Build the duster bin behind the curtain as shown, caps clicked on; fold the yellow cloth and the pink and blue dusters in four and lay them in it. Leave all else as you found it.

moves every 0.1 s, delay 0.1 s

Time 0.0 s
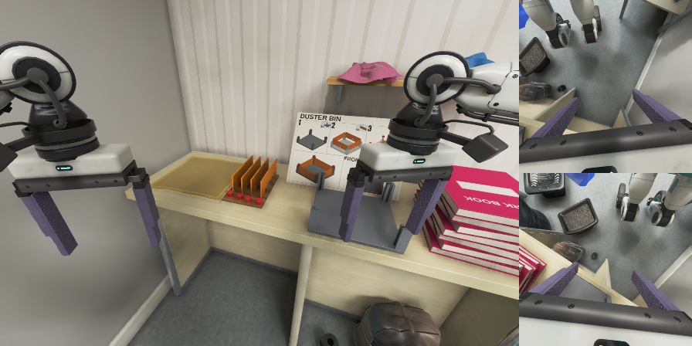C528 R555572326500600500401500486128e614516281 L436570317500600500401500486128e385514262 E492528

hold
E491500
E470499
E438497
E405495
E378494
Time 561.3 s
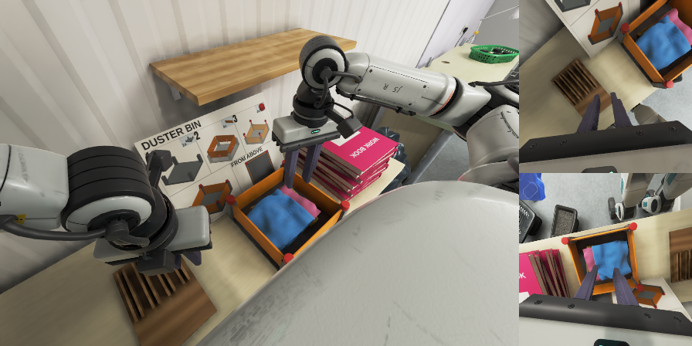C546 R521595336499600500407499463036e594546328 L464602291497598517598500518026e421490240 E460546

hold
hold
R501498499500501500540 L500498498500500500540
R503495498500503500540 L500495495500499500540
R505492497500505500540 L501492492500498500540
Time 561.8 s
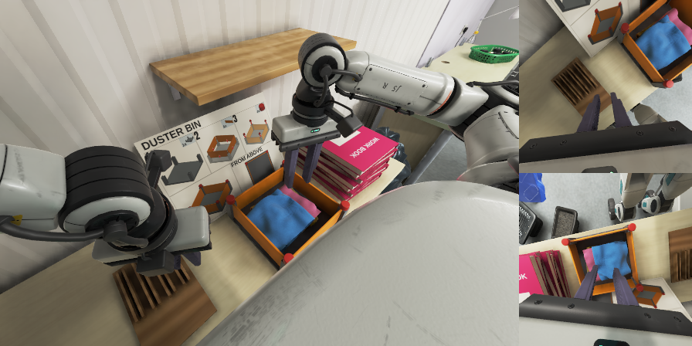C546 R521595335500600500407500464036e593546329 L464601291497598517598500519026e421490240 E460546

R506489496500506500540 L501489490500498500540
R507486496500507500540 L501487487500498500540
R508484495500508500540 L501485485500498500540
R510483494500509500540 L501484484500498500540
R510483495500509500529 L501484484499497500536
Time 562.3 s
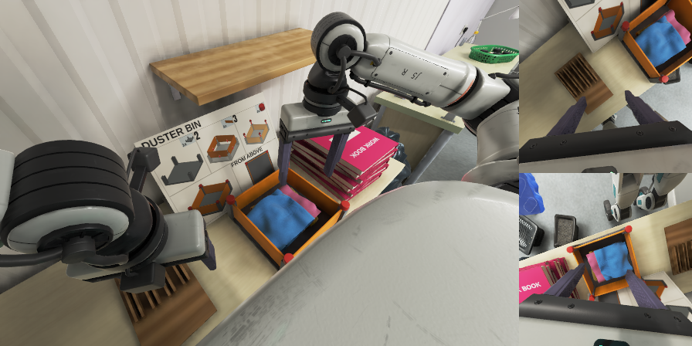C546 R525587333500600500403500477109e596543327 L465594284496598518597500522103e420485234 E460546

R509484495500509500500 L502485484499497500500
R509484495500509500500 L502485485500497500500
R508486495500508500500 L501486487500498500500
R507488496500507499500 L501489488499498500500
R505491497499505499500 L501492491
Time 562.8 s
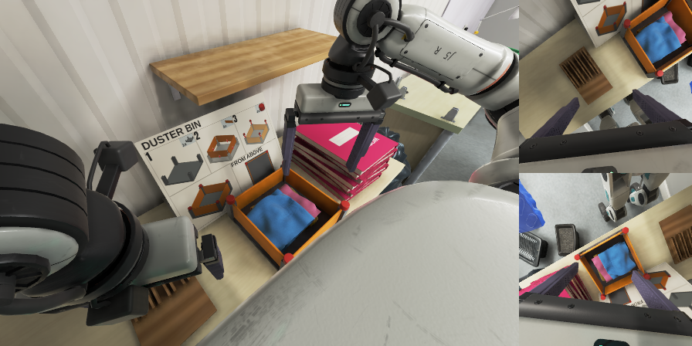C546 R530579330499600501400500493128e600538324 L466586276495598517596500527128e419480226 E460546

R503494498499503500500 L501494495
L500497497
hold
R500500500
hold
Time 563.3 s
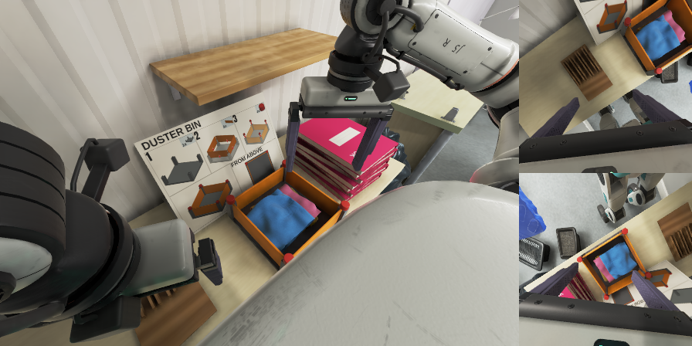C546 R531577330500600500400500497128e601538324 L466584274495598517596500528128e419478223 E460546

hold
hold
hold
hold
hold
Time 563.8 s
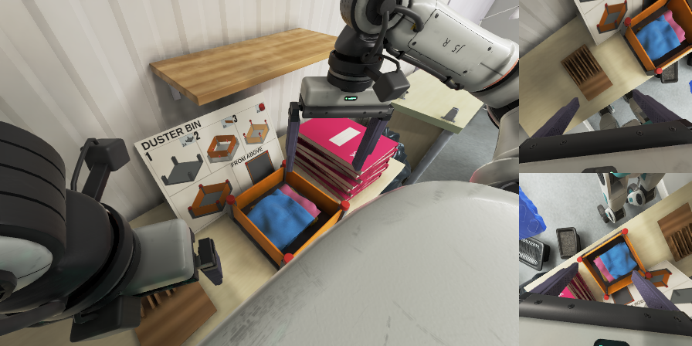C546 R531577330500600500400500497128e600538324 L466584274495599516596500528128e418478224 E460546

hold
hold
hold
hold
hold
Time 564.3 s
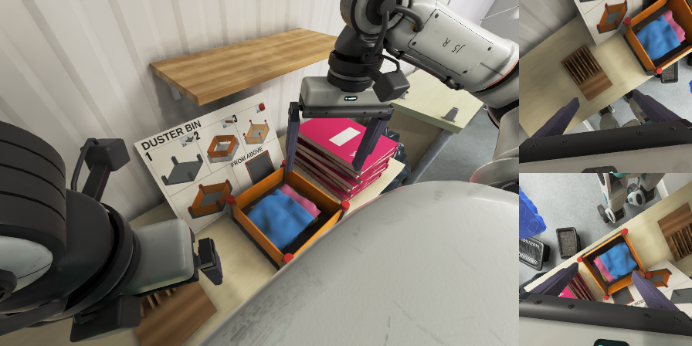C546 R531577330500600500400500497128e600538324 L466584274495599516596500528128e418478224 E460546

done
